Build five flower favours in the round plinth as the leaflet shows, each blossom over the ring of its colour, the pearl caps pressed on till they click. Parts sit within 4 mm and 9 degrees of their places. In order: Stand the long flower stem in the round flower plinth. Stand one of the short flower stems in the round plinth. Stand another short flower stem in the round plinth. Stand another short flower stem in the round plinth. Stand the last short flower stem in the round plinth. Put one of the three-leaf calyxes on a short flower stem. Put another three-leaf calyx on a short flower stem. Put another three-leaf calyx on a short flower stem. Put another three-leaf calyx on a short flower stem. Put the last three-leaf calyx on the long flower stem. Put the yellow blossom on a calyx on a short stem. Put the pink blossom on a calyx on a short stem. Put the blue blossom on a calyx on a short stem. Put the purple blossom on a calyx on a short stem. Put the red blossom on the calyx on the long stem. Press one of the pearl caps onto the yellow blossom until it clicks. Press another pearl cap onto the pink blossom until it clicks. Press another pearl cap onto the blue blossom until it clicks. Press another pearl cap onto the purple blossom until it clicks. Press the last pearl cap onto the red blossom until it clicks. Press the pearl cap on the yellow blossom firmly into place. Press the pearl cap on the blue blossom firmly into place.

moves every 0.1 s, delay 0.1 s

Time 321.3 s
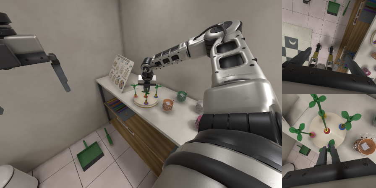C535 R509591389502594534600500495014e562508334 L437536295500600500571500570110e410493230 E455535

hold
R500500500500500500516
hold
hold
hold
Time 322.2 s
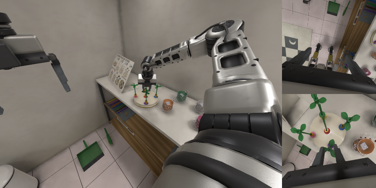C535 R510587389502594534600500495030e565507332 L437536295500600500571500570110e410493230 E455535

R532478492500509500500e534508486
R543487489500512500500e542522484
R543495488500513500500e540533485
R535499490500511500500e530527486
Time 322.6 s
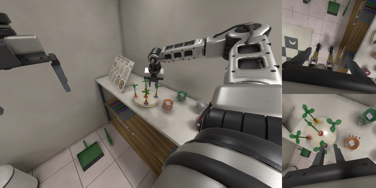C535 R525579385506594534598501480030e581516325 L437536295500600500571500570110e409493230 E455535

R529501491499508499500e517501486
R530500491499508499500e510477482
R539499489500512499500e510468476
R546500487500514500500e511469472
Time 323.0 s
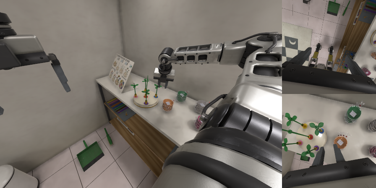C535 R539578381511594532594500467030e588510317 L437536295500600500571500570110e410493230 E455535

R547500487500513500500
R543500487499512500500
R531501490499510500500
R520500494500506499500
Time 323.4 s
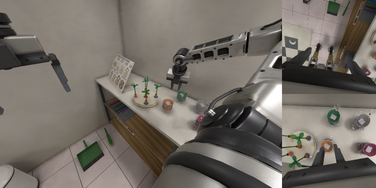C535 R558579375517594529586501449030e591501306 L437536295500600500571500570110e410493230 E455535

R510500498500503499500
hold
hold
hold
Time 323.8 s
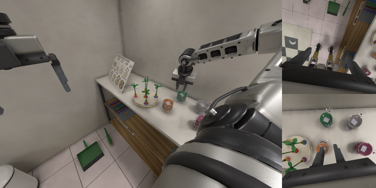C535 R561579374518594529584500446030e591500305 L437536295500600500571500570110e410493230 E455535

hold
B494500500
B485500500
B475500499
B465500499
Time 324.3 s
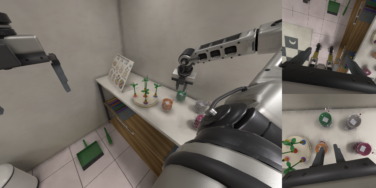C535 R561579374519594529584500446030e593500303 L437536295500600500571500570110e411493228 E455535

R501500499 B457500499
B450500499
B444500498
B439500498
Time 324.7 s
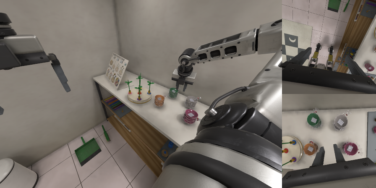C535 R561579374519594529584500446030e594500302 L437536295500600500571500570110e412493227 E455535

B435500499
B433500499
B433500498
B434500498
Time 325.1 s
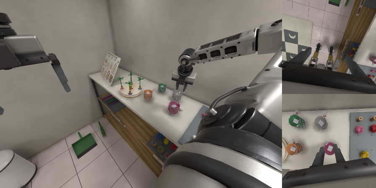C535 R561579374518594529584500446030e594500302 L437536295500600500571500570110e412493227 E455535

B437500498
B440500499
B445500499
B452500499
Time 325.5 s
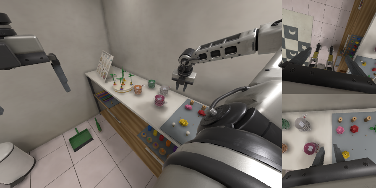C535 R561579374518594529584500446030e593500303 L437536295500600500571500570110e412493228 E455535

B460500499
B469500499
B478500499
B487500500
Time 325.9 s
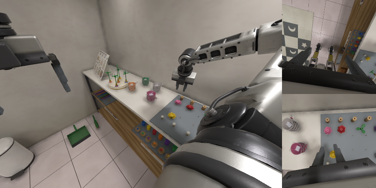C535 R561579374518594529584500446030e592500305 L437536295500600500571500570110e410493229 E455535

hold
hold
hold
hold
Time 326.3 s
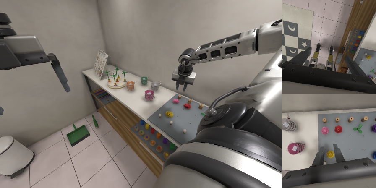C535 R561579374518594529584500446030e592500305 L437536295500600500571500570110e410493229 E455535

hold
R509504497500503500500
R520510495500506500500
R532515492500510500500
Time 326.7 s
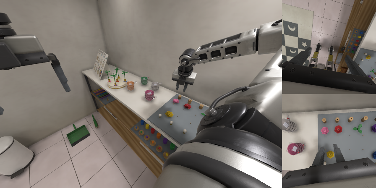C535 R564580373519594528582500443030e592499303 L437536295500600500571500570110e410493229 E455535

R540519490500513500500
R544520489500514500500
R546521488500514500500
R545522488500515500500
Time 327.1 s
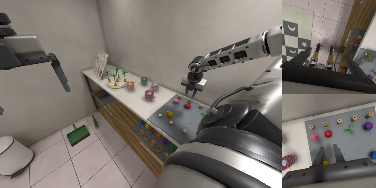C535 R582588369524594524570500428030e593498300 L437536295500600500571500570110e410493230 E455535

R544522488500515500500
R542522489500513499500
R540522490500512499500
R536523490500512500500
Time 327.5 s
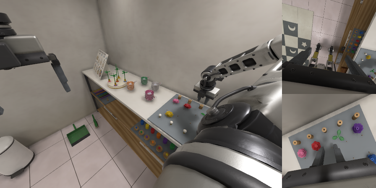C535 R601598364529594518553500415030e594500300 L437536295500600500571500570110e410493230 E455535

R531524491500510500500
R521523494500507500500
R511521497500504500500
R505516499
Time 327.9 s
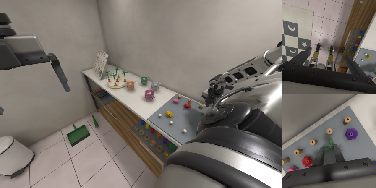C535 R613609360530594514541501409030e595505304 L437536295500600500571500570110e409493230 E455535

R502511499
R500507500
R500505500
R500503500
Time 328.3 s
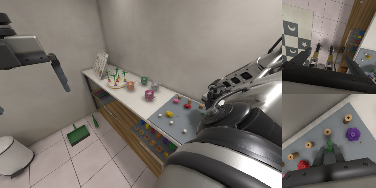C535 R613613360531594514541500409030e595507306 L437536295500600500571500570110e410493230 E455535

hold
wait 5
R499500500
hold
hold
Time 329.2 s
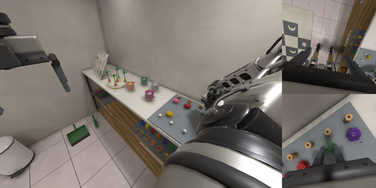C535 R613614360531594514541500409030e595507306 L437536295500600500571500570110e410493230 E455535

hold
R498507500500503500500
R497514499500506499500
R498517499500505499500
R499515500
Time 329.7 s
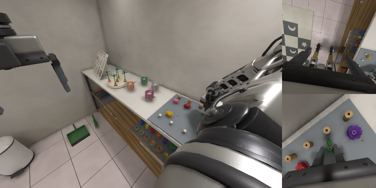C535 R612618360532594512536500407030e594510309 L437536295500600500571500570110e410493230 E455535

R500510500
hold
R500501500
R500501500500500500470
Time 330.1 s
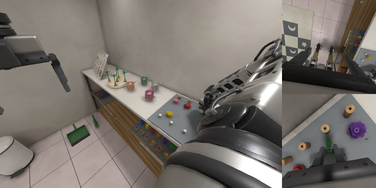C535 R612622360533594512535500406030e594512310 L437536295500600500571500570110e410493230 E455535

hold
hold
hold
R499499500
R497490501500499500500e503496493
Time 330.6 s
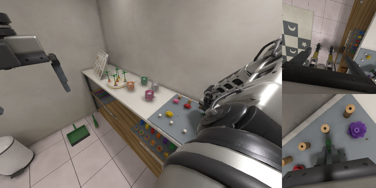C535 R612622360533594512535500406015e594512310 L437536295500600500571500570110e410493230 E455535

R493480502500498500500
R482472505500494501500
R469469509500491501500
R462469511499489500500
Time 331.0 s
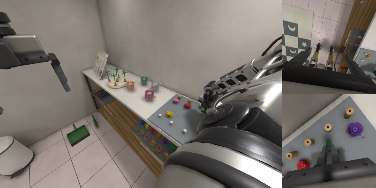C535 R606612362531594514541500409015e595506305 L437536295500600500571500570110e410493230 E455535

R460470511499488500500
R458471512500487500500
R457471512500487500500
R457472512500487500500
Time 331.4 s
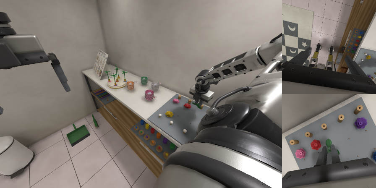C535 R588598367528594519557500418015e593502304 L437536295500600500571500570110e410493230 E455535

R458472512500487500500
R457473512500487501500
R457473512500487501500
R457473511500487500500
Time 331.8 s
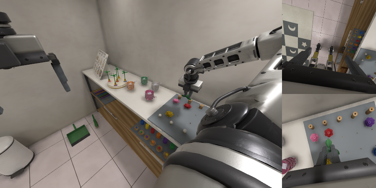C535 R569586372524594525573500431015e592502306 L437536295500600500571500570110e410493230 E455535

R457472512500487500500e497512514
R457472512500487500500
R457473512500487500500
R458473512500487500500
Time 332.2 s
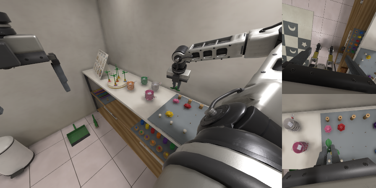C535 R550573377519594529585499447015e590508314 L437536295500600500571500570110e410493230 E455535

R460474511500488501500
R463475511500489501500e482502519
R463475511501489501500
R467478508501490501500
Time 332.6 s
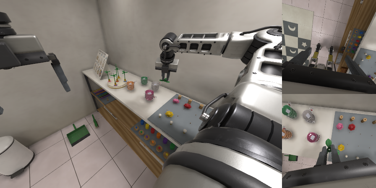C535 R533562382513594531593499463015e582509322 L437536295500600500571500570110e410493229 E455535

R475484506501493501500
R486491504500496501500
hold
hold
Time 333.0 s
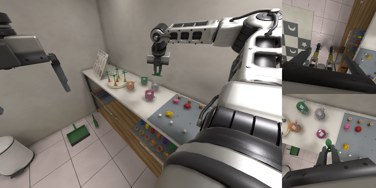C535 R524556384510594532596500472015e577504323 L437536295500600500571500570110e410493230 E455535

hold
hold
B502500500
B506500500
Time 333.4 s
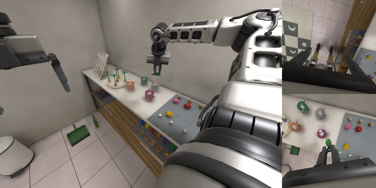C535 R524556384510594532596500472015e577504323 L437536295500600500571500570110e409493230 E455535

B514500500
B524500501
B533500501
B540500501
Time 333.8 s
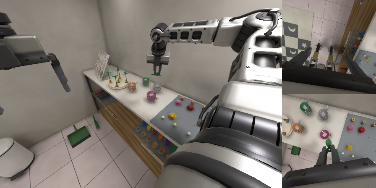C535 R524556384509594532596500472015e577504324 L437536295500600500571500570110e409493230 E455535

B547500501
B553500501
B558500501
B562500501
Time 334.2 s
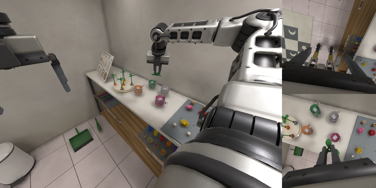C535 R524556384510594532596500472015e577504323 L437536295500600500571500570110e410493230 E455535

B566500501
B568500501
B568500502
B568500502
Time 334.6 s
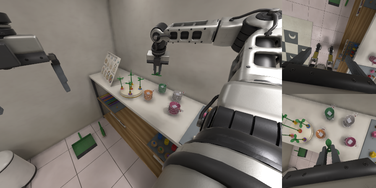C535 R524557384510594532596500472015e577504323 L437536295500600500571500570110e410493229 E455535

B566500501
B564500501
B560500501
B555500501
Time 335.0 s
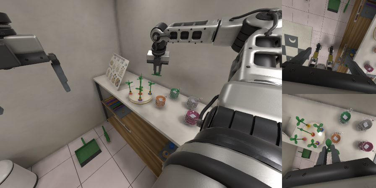C535 R524557384510594532596500472015e577504323 L437536295500600500571500570110e410493229 E455535

B548501501
B542501501
R500499499501500500500 B534500501
B526499501
